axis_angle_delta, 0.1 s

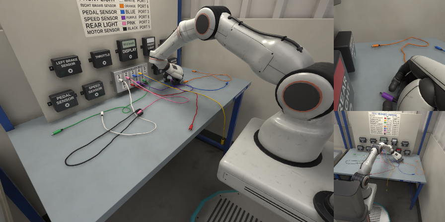R 793 -361 -1, 43 -28 -86, -55 -83 0, 12, tips 24 43 154, 25 90 156, 9 61 105, -14 57 93, -31 55 84. Base. Camera 85 503 422, 57 -64 -52, -76 -65 -2

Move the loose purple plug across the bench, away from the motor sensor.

position: 0.0 0.0 -0.2; rotation: 0.09 -0.04 1.00 0.1; gripper: 1.0; thumb: 0.0 0.3 0.0; index: 0.0 -0.2 0.0; middle: 0.0 0.0 -0.1; ring: 0.0 0.0 0.0; little: 0.0 0.0 0.0
base: 0.0 0.0 0.0
